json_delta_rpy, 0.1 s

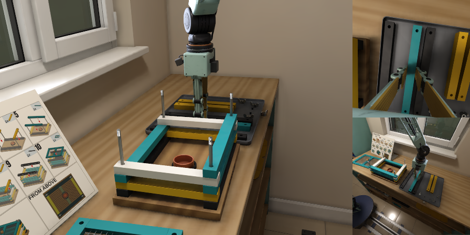R 842 -373 38, 0 0 -100, 49 -87 0, 29. Base. Camera 31 433 492, 71 -60 -37, -66 -75 -5

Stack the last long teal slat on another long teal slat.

{"arm": {"position": {"x": -0.2, "y": 0.9, "z": 9.0}, "grip": 0.07}}
